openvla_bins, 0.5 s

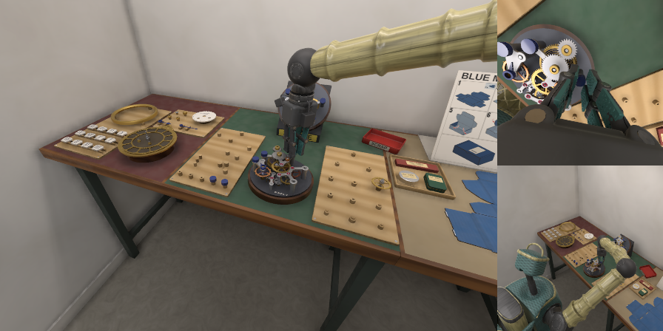R 139 -54 679, 0 80 60, 91 -25 33, 16. Base. Camera 452, 0 -79 -61

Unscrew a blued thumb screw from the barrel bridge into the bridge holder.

128 128 128 128 82 92 0 128 128 128
